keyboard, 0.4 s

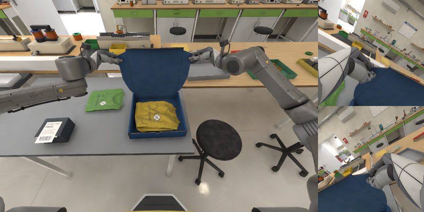R 161 318 599, -84 43 34, 37 0 93, 0, tips 17 44 133, 25 55 135, 7 59 136, -11 58 131. L -194 319 582, 80 42 42, 46 0 -89, 0, tips 17 -43 134, 25 -54 135, 6 -58 135, -11 -61 131. Base. Head 0 49. Camera 621, 0 75 66, 100 0 0

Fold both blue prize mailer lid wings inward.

R> a2 s7 e8 ring 0 -1 0 L> d3 s7 q8 middle 0 1 -1
